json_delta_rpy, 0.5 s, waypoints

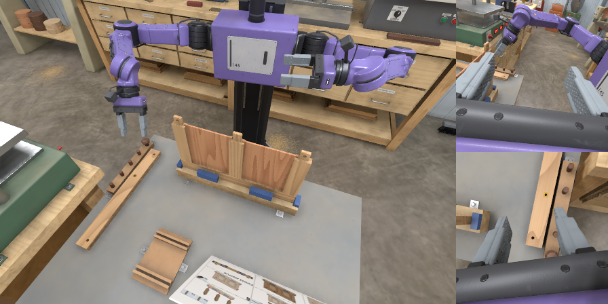R 577 -321 189, 49 10 -87, 22 -98 2, 58. L 427 145 404, 0 -100 -7, -100 0 0, 94. Base. Camera 1030 128 752, -61 -16 -78, -24 97 -1

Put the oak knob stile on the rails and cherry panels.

{"right": {"position": {"x": 148.3, "y": -25.8, "z": -101.6}, "rotation": {"roll": 1.6, "pitch": -3.1, "yaw": -20.9}}, "left": {"position": {"x": 0.2, "y": 0.0, "z": -0.1}, "rotation": {"roll": 0.0, "pitch": 0.0, "yaw": -0.1}, "grip": 1.00}}
